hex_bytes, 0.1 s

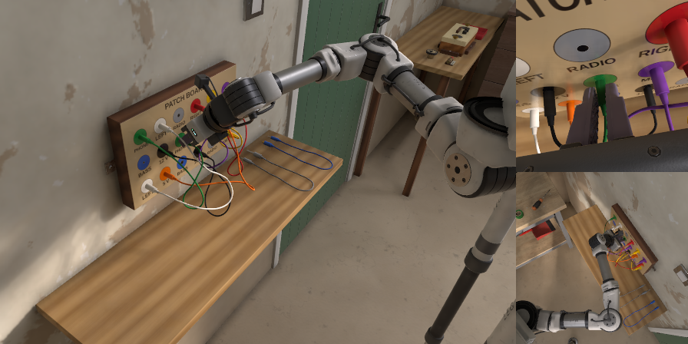R -137 547 833, -58 72 39, 56 0 83, 10. Base. Camera 1608, 3 61 80, 100 -5 0

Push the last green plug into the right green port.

800800800800800800C42800800800
